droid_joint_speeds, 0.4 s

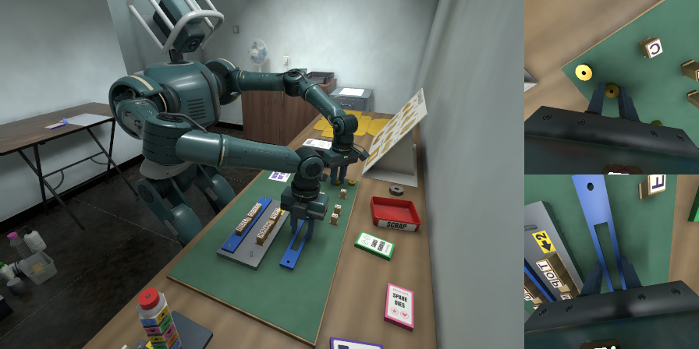R joints 94 33 -110 74 -82 74 -51, 556 -216 34, 0 0 -100, 100 0 0, 33. L joints 93 9 -115 53 -73 72 -2, 591 87 30, 1 0 -100, -68 -73 -1, 24. Torso joints 339. Base. Camera 686 -713 511, -38 77 -51, 90 43 -2

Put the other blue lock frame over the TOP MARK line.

[0.22, 0.29, 0.03, 0.51, -0.01, 0.15, 0.20, 0.99, 0.00, 0.00, 0.00, -0.01, 0.00, 0.00, 0.00, 1.00, 0.000, 0.000, 0.000, 0.000]
